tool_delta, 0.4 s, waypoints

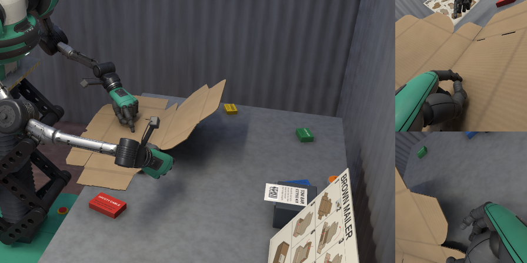R -76 842 1236, -13 36 93, 84 54 -9, 33, tips 15 13 124, 15 80 126, 6 44 74, -10 40 66, -21 39 59. L -217 955 1559, 15 96 -23, -66 27 70, 0, tips 33 -78 94, 29 -110 121, 6 -40 64, -10 -38 59, -22 -38 54. Base. Camera 1727, 2 53 85, 100 -4 0

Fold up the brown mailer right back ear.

R480507489499500500499t500500500i500500500m500500501r500500500l501500500 L499509511494500501500t500500501i497522505m500500500r500500500l500500500 B500500500
